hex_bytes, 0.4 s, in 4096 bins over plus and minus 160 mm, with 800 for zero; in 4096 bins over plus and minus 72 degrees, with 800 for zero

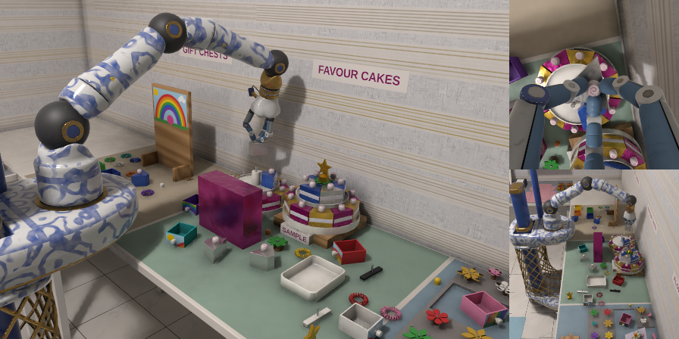R 22 413 1355, -17 96 24, 99 15 6, 12, tips 0 -16 146, 13 8 146, -9 6 143. Base. Camera 1391, 1 36 93, 100 -2 0

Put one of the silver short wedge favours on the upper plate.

6879318A47FA801814FFF800800800800800800800800800800800800
